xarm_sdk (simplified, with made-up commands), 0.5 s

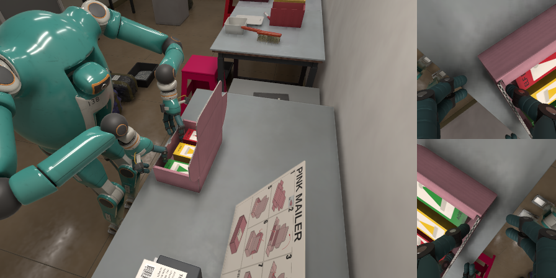R 408 -152 47, 22 28 -94, -83 -45 -33, 55, tips 0 -34 143, 12 38 146, -12 38 147. L 418 21 33, 16 -28 -95, 77 -57 30, 59, tips 0 38 145, 12 -38 147, -12 -38 147. Base. Camera 763 -645 726, -22 68 -70, 96 27 -3
right.set_servo_cartesian([408.2, -151.7, 46.7, -160.8, 7.5, -59.0])
right.set_gripper_position(368)
right.move_thumb(0.0, -33.9, 143.5)
right.move_index(11.5, 37.9, 146.4)
right.move_middle(-11.5, 37.6, 146.6)
left.set_servo_cartesian([417.6, 21.3, 33.0, 162.7, 6.9, 51.2])
left.set_gripper_position(397)
left.move_thumb(0.0, 38.2, 145.4)
left.move_index(11.5, -37.8, 146.6)
left.move_middle(-11.5, -37.7, 146.7)
base.move(0.0, 0.0, 0.0)

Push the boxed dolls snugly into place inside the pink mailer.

right.set_servo_cartesian([416.3, -147.7, 41.0, -163.4, 7.8, -59.3])
right.set_gripper_position(417)
right.move_thumb(0.0, -42.0, 147.2)
right.move_index(11.5, 38.4, 146.2)
right.move_middle(-11.5, 37.9, 146.7)
left.set_servo_cartesian([424.5, 17.8, 39.3, 162.7, 6.9, 51.3])
left.set_gripper_position(407)
left.move_thumb(0.0, 39.4, 145.4)
left.move_index(11.5, -38.2, 146.6)
left.move_middle(-11.5, -38.5, 146.8)
base.move(0.2, 0.1, 0.0)
